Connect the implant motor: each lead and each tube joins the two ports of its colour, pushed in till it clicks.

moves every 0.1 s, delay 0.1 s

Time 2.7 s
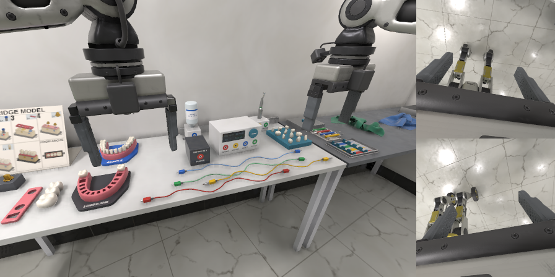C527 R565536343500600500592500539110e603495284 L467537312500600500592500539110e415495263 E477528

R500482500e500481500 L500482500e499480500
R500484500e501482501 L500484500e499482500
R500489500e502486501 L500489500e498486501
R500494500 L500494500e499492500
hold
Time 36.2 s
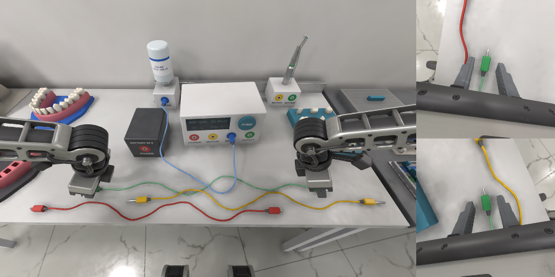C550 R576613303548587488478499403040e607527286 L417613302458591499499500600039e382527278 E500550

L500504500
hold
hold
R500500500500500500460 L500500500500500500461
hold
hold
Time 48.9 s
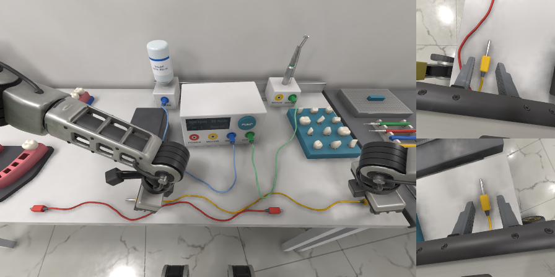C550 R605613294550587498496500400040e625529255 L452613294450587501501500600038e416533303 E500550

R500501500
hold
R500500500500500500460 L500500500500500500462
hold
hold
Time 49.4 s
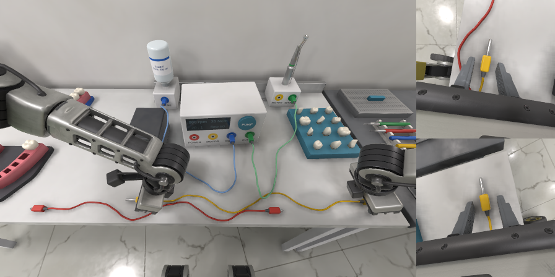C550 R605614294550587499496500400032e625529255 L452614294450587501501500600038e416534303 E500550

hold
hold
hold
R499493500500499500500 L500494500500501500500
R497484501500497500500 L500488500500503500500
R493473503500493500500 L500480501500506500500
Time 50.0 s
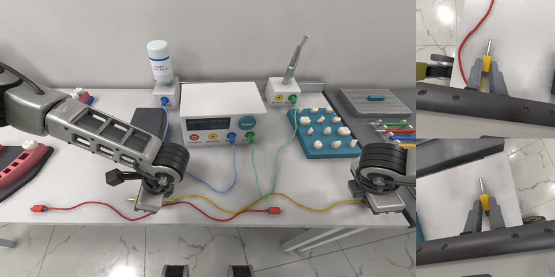C550 R605612294550587499498500400014e625529254 L452612294450587501502500600014e416533303 E500550

R490466506500488500500 L500474501500510500500
R484466513500485500500 L502472503500513500500
R477470520499483499500 L504473504500516501500
R471475527499482499500 L509476507500517501500
R467479530500482500500 L515480510500517500500
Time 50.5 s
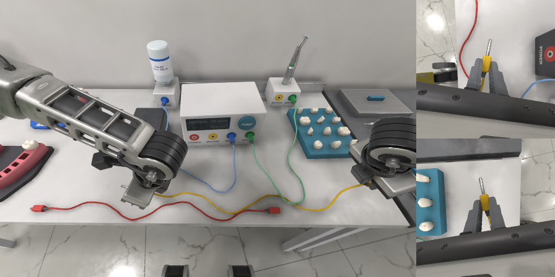C550 R596595301549586512523500403014e625526253 L454598296452586513526500597014e415524303 E500550

R466481532500482501500 L520484512499516500500
R466481533500482500500e486488533 L524487514499516500500
R468480533500482500500e484486531 L526488515500517500500
R472478534500483500500 L526488515501517500500
R479476536500483501500 L527488515501517500500
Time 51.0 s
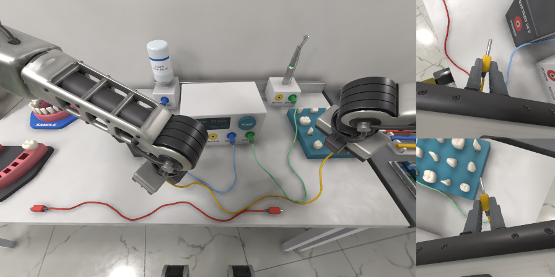C550 R578584319542587527555499416014e618521271 L466590303458586527555501584014e423517305 E500550

R486474539501482501500 L527490515500517500500
R490474540501482500500 L527494515500516500500
R492476540500482500500 L527498514500516499500
R493486539500482500500 L527502514500517499500
R493500536500482500500 L527506515500517500500
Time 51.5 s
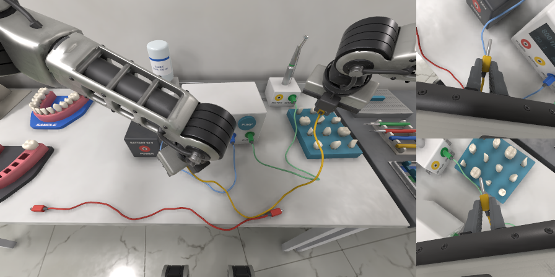C550 R571571340530587539579500439014e613515278 L481587311468587539578500563014e432514307 E500550

R493518534501481500500 L527509515500517500500
R494531532501482500500e494508509 L528510514500517500500
R494537531500482500500 L528510514500517499500
R494538531500482500500 L527510514500517499500
R495539530500482500500 L523513513500517500500
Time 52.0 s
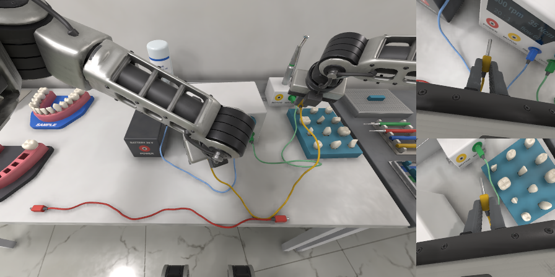C550 R567583359515587547595500470014e609518283 L496591319483587547594500534014e440516308 E500550

R496538530501482500500 L518516512500516500500
R498534530501484500500 L511520511500514499500
R501529528500487500500 L505521510500511499500
R501521521500491500500 L501518507500507500500
R501513514500495500500 L500512505500504500500
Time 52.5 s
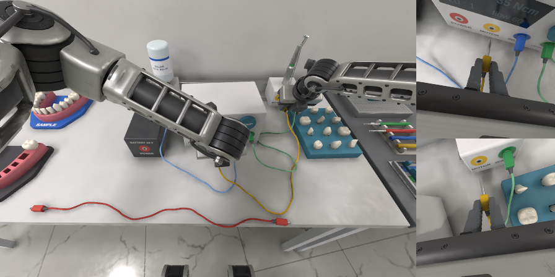C550 R566601375501587550600499498014e602527290 L503601325495587550600500509014e442520308 E500550

R500506507 L500506502
hold
hold
hold
hold
R503499504 L499499503
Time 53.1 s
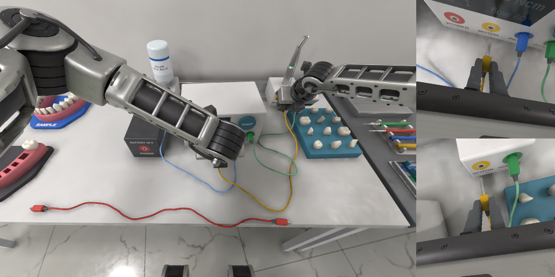C550 R566604377500587550600499501014e600529292 L503604326497587550600500507014e442522308 E500550

R504499508500500501500 L498499505
R503499509 L497499507
R501500509 L497499508
R500500510 L498499508
R500500510 L499500507
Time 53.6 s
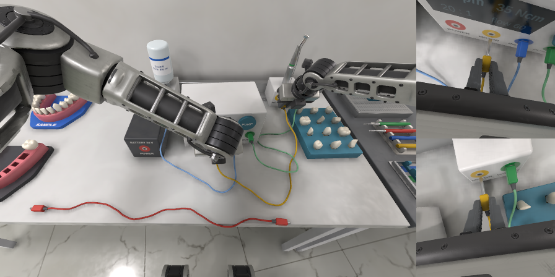C550 R567603381499587549600500501014e598530294 L502603329496587550600500507014e440521308 E500550

R500500510 L500500506
R500500511 L500500506
R500500511 L500500507
R500500513 L500500508
R500500514 L499500508
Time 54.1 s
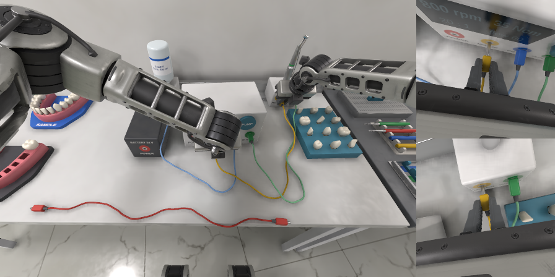C550 R567603386499587549600500501014e594531297 L501603333496587550600500507014e440521308 E500550

R500500516 L499500509
R501500518 L500500510
R501500515 L500500509
R500500511
hold
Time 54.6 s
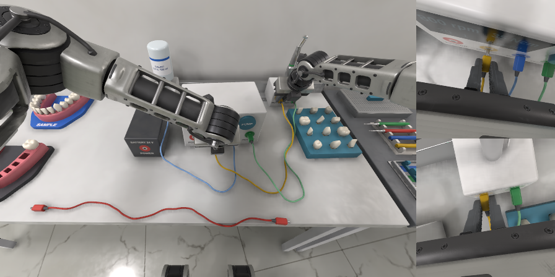C550 R567603390499588547600500501014e589533300 L501603336497587549600500507014e439522309 E500550

hold
R500500509 L499500509
R500499507 L499500512
R500499506 L499500515
R500499504 L499501518
R500499502 L499500520
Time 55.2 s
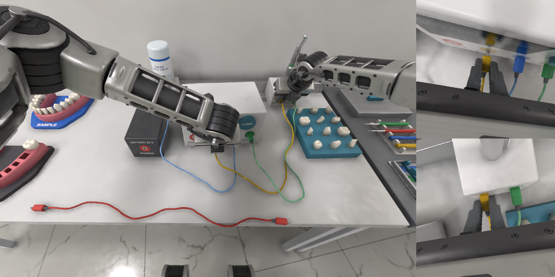C550 R567604390500588548600500501014e589533300 L501603337496588548600500507014e439522309 E500550

R500499500 L499500516
L499500515
R500499500501500500500
hold
hold
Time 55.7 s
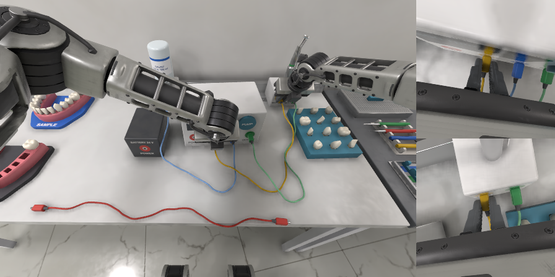C550 R567604390500587549600500501014e591533299 L501603339496588547600501507014e439522308 E500550

R500499499 L499500507
L500500501
R500499498 L500500499
L500499498
L500499499
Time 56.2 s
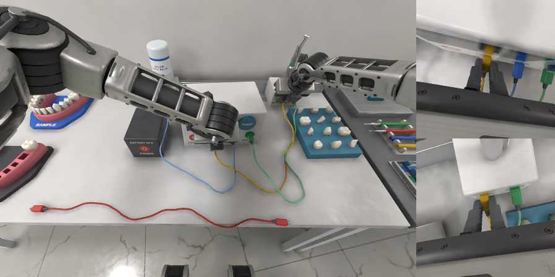C550 R567603389500587549600500501014e591532298 L501603338497587549600500507014e439522308 E500550

R500499500 L500499500
L500499501
hold
hold
R500499500500500500512 L500499500501500500512
